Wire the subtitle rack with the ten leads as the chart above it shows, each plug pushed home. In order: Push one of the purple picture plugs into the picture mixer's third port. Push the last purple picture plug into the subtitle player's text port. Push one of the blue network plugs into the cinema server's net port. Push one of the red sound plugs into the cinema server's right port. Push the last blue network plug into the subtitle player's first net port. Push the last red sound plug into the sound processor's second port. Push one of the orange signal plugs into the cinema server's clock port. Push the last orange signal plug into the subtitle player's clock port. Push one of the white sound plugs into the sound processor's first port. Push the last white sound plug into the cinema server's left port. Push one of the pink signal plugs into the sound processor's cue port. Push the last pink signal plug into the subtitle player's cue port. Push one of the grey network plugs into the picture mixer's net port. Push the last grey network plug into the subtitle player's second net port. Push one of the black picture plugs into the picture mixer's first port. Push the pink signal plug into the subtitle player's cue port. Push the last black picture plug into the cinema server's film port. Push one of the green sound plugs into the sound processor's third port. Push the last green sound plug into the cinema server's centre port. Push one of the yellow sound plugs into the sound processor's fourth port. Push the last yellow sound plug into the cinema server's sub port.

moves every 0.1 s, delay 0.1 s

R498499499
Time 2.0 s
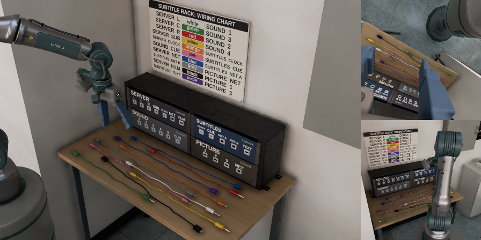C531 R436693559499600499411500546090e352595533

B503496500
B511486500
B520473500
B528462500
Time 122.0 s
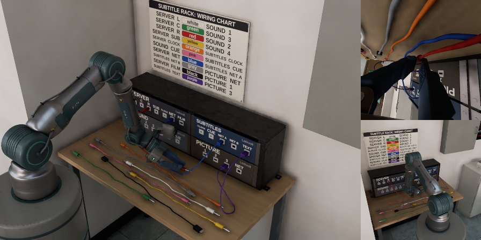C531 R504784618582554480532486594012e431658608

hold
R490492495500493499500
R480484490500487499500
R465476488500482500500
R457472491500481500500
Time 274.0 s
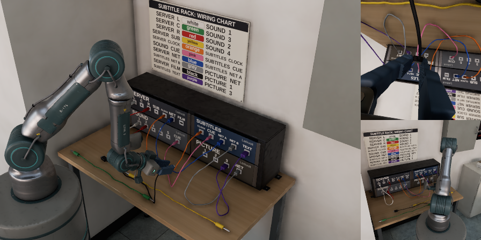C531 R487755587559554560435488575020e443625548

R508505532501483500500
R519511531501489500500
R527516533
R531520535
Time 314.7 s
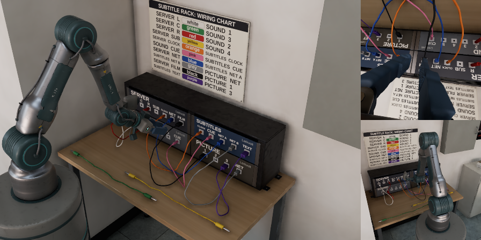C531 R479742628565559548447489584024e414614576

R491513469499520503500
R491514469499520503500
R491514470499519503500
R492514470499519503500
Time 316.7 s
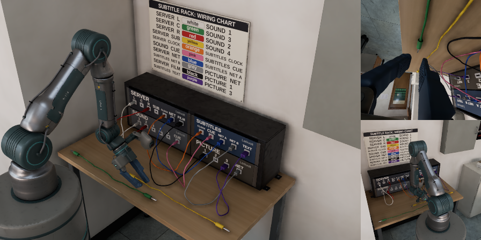C531 R465775579559573465563486576024e422633596

hold
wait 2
R500499500
hold
R500499499
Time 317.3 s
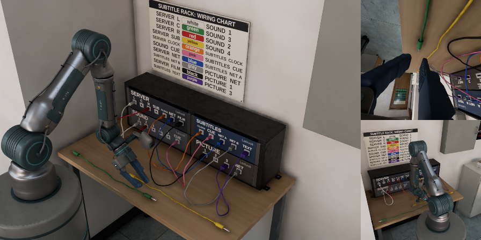C531 R466775579558573465564486576024e422633596

hold
hold
hold
R503510498495499494500
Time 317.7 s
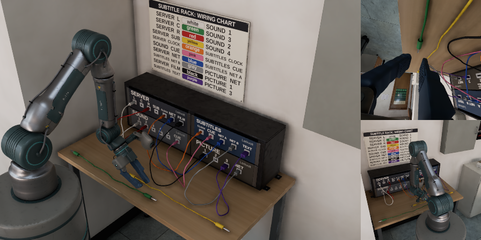C531 R466775578558573465564486576024e422633595

R506521497490499488500
R506526498488499485500
R503522499490499486500
R500519498494499491500
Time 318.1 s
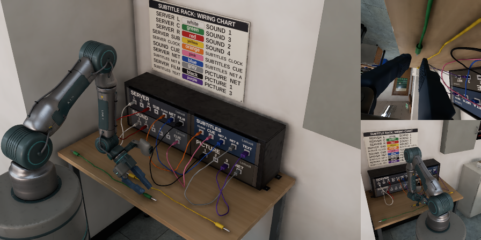C531 R468784578570557457560486579024e424652609

R499517499
R499511499
R500506499
hold
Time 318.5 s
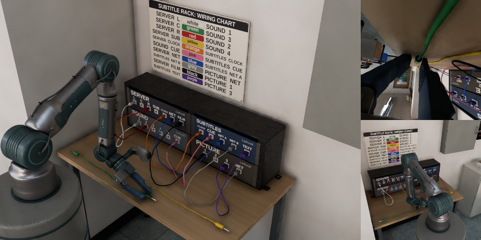C531 R468788578572553456559486579023e425659613

R500502500500500500486
hold
hold
hold
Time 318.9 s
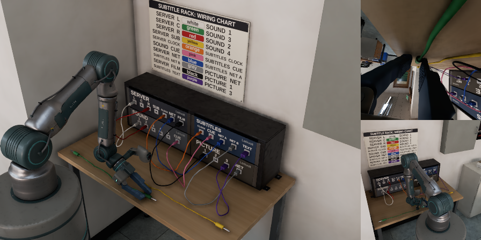C531 R468789577572553455559487579013e425660613

hold
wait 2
R501501501501499500490
hold
hold
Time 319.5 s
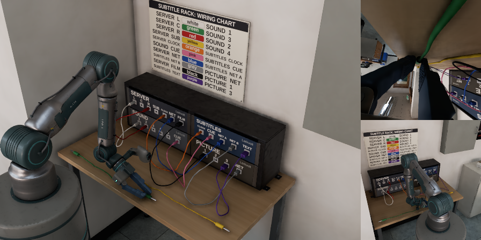C531 R468789577572553455559486580013e425660613

R501501500501500501500
hold
hold
R496489505499496498500
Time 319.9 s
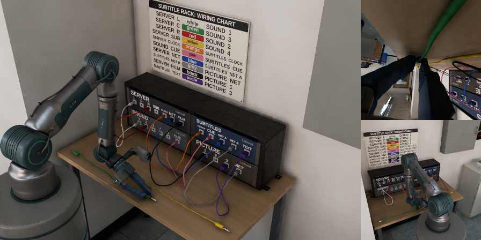C531 R468789577572553455559486579013e425660613

R490476510498492495500
R483460516496490493500
R479451519496489493500
R478447523496489493500
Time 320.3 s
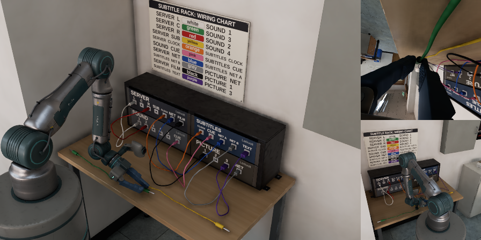C531 R464778582580547462549485586013e414651616

R479447524497489493500
R480447526497489494500
R480447527498489494500
R480448529498489495500
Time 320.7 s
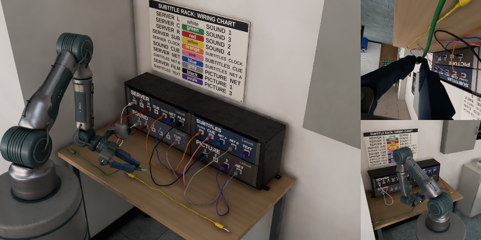C531 R455757593589539474533486593013e396635612

R481449530499488495500
R482449531499488495500
R483449532500488495500
R483450533500488496500
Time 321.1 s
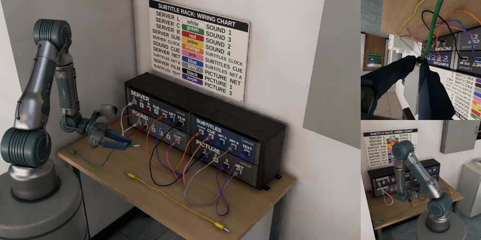C531 R448737606594532489516486598013e383620600

R483451534500488497500
R483453535500488498500
R484454537500487498500
R484455540500487499500
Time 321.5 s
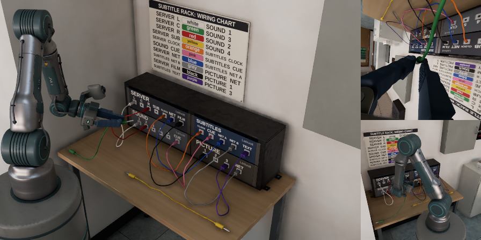C531 R441718620596529504500486599013e375608584

R484457542501487499500
R485463546501487500500
R487472550501487500500
R493492552500487501500
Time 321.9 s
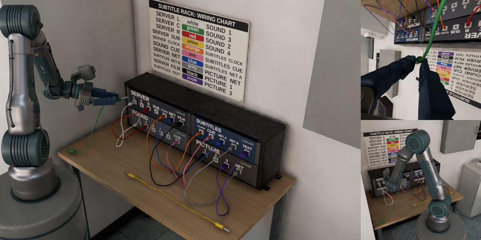C531 R434702638593529521482485597013e372603573

R499514550500486501500
R506536540500486502500
R511549528500486502500
R514556517499486503500
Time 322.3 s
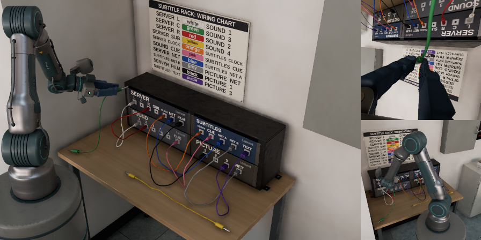C531 R435709657588530537466485593013e375609586

R515558513498486504500
R516559511498486505500
R517559510498486505500
R518559509497486505500
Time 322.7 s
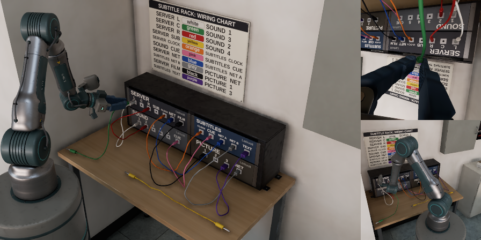C531 R441732664578535552449486585013e386621601

R519558510496487505500
R519558511496487506500
R519557513496486506500
R520556515495486507500
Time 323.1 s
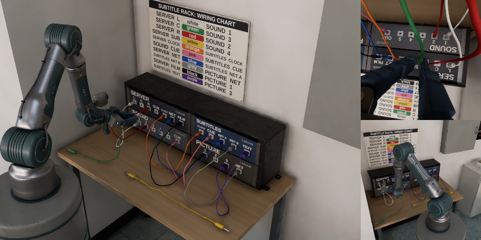C531 R448755669564543564435486575013e401636611

R521553516494486507500
R518543515494488506500
R513530512495490505500
R506516506497494503500
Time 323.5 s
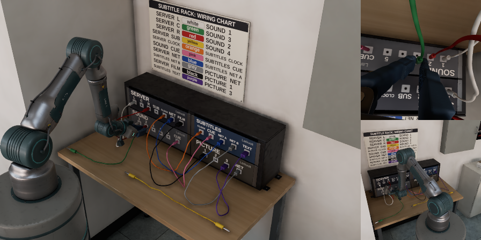C531 R455775676549552570424486563013e415648613

hold
hold
hold
hold
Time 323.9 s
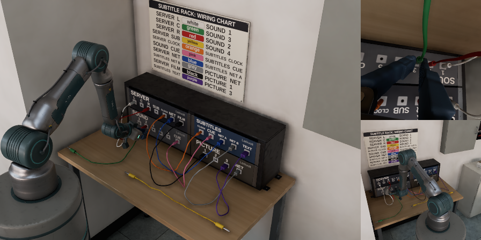C531 R456778677545554571422485561013e416649613

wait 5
R501499500
R502499501
R503500502
R503499503
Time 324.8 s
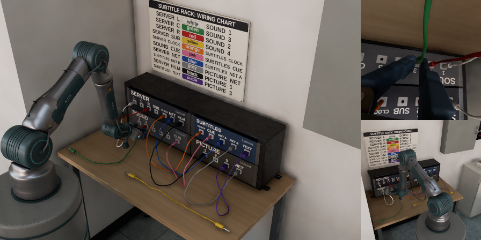C531 R457778678545554571422485561013e416650613

R504499504
R504498504
R503498504
R503498504
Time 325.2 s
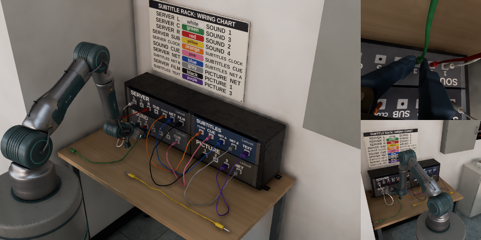C531 R459778680545554571422485561013e417650613

R503498504
R503498502
hold
hold
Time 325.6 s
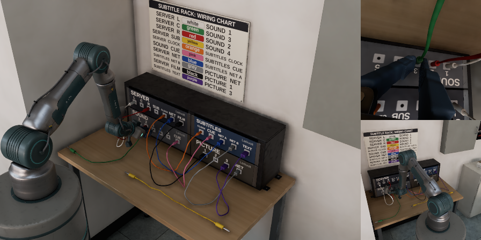C531 R460778681545554571422485561013e417651613

hold
R501498501
R503498503
R504498505
R505498506
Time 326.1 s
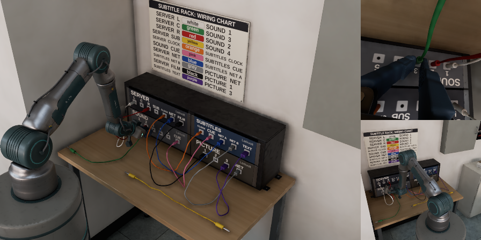C531 R460778681545554571422485561013e417651613

R505498505
R504498505
R505498506
R507498507
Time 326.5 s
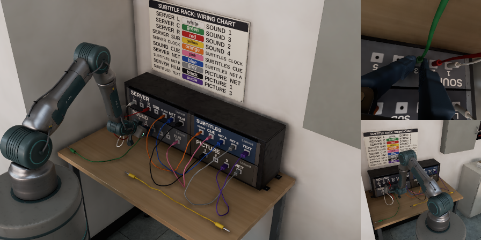C531 R462778683545555570422485561013e418651613

R508498509
R508498509
R506497507
R505497505
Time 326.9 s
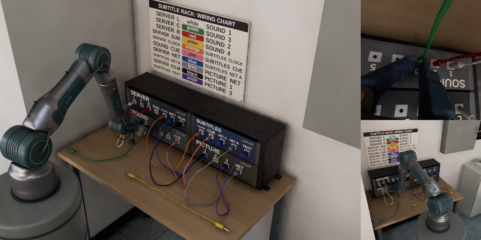C531 R463778685545555570422485561013e418652613

hold
hold
R501498502502500499510
R498498500
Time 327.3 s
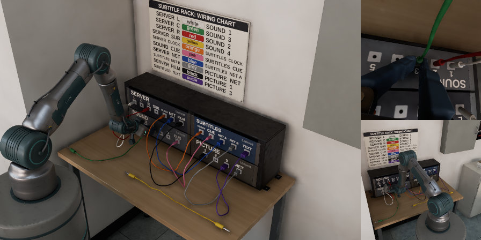C531 R463778685545555570422485561013e418652613

hold
R498499498
hold
R497498497
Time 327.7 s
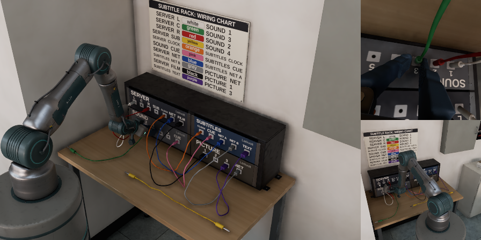C531 R463778685545554571422485561023e418652614

R490495490
R481490480
R472486469499500500500
R466484461497499502500
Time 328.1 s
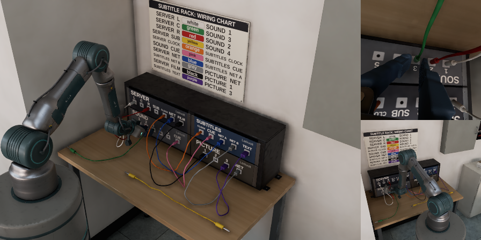C531 R456775678545554571422485561023e415647612

R462484457493498506500
R462484455488498509500
R462483455485498511500
R463482458485496512500
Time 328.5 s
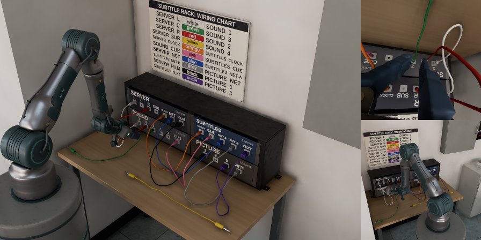C531 R441768660537568564422485561023e408631603

R468483468490491508500
R473485480495486503500
R473490490498483501500
R471493496500481500500
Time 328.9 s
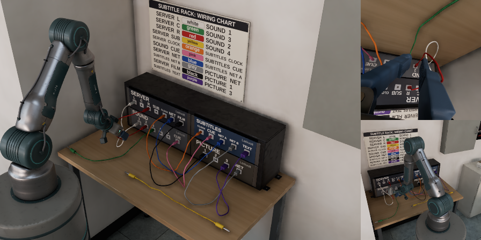C531 R429763651522575562414485549023e404621594

R470496498500480500500
R469498499500480500500
R469500501500480501500
R468501502501480501500
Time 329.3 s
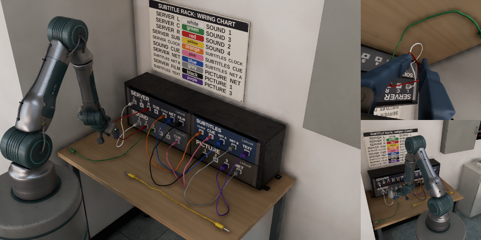C531 R417762651505575566404485524023e404620592

R469501502501480501500
R468502502500480500500
R469502502500480500500
R469503502500480501500
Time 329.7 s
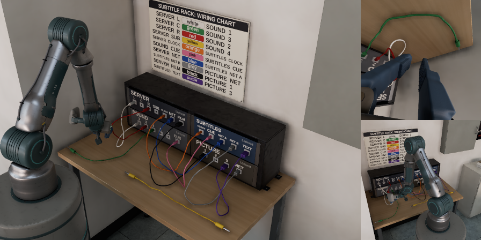C531 R404763652487575565401485497023e404621594

R469503502501480501500
R469503502501480501500
R469503503500480500500
R470504502500480500500
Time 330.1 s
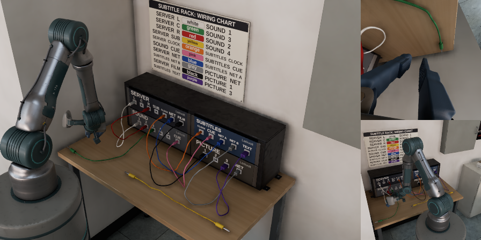C531 R392765653469574559406485470023e403623597

R470505502500480501500
R470506502500481501500
R471507502501481501500
R471508501501480501500
